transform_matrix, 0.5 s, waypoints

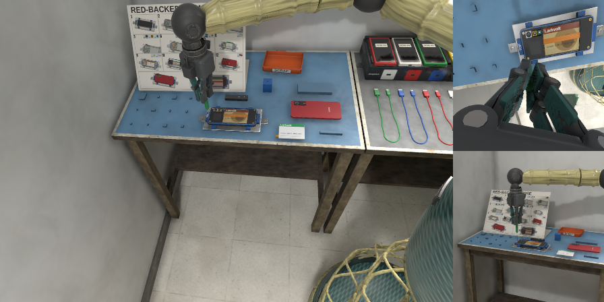R 828 30 971, 0 -1 -100, -99 -15 0, 6. Base. Camera 271 425 1585, 46 -37 -81, -72 -69 -9
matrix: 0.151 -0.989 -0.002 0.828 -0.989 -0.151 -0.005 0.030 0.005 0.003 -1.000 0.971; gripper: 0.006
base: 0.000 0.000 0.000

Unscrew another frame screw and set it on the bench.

matrix: 0.186 -0.983 -0.004 0.828 -0.983 -0.186 -0.006 0.031 0.005 0.005 -1.000 0.950; gripper: 0.000
